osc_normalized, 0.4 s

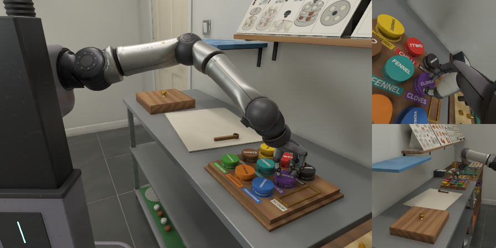R -84 -689 61, 0 -1 -100, 20 -98 1, 24, tips 12 19 105, 19 56 105, 5 57 105, -8 34 56. Base. Camera -619 -427 416, 92 1 -38, 1 -100 0

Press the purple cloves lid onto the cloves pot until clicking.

[0.056, -0.117, 0.158, 0.000, -0.001, 0.000, 0.41, -0.004, 0.012, -0.001, 0.004, 0.009, -0.004, 0.000, 0.000, 0.000, 0.000, 0.000, 0.000, 0.000, 0.000, 0.000]
